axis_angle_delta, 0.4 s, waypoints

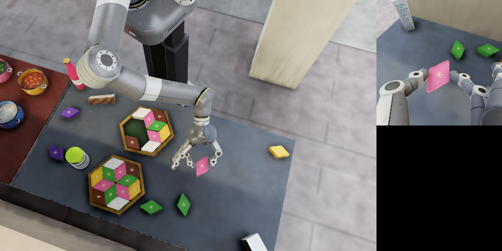R 327 546 915, 55 47 -69, 63 -77 -1, 45, tips 0 -36 176, 30 116 164, 0 33 178, -30 117 164. Camera 628 681 2034, -33 -23 -92, -60 80 2

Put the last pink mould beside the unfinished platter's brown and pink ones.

position: 1.7 -16.4 -0.2; rotation: -0.01 -0.01 -1.00 21.9; gripper: 3.0; thumb: 0.0 0.3 -0.1; middle: 0.0 -0.3 -0.1; ring: 0.0 0.3 -0.2
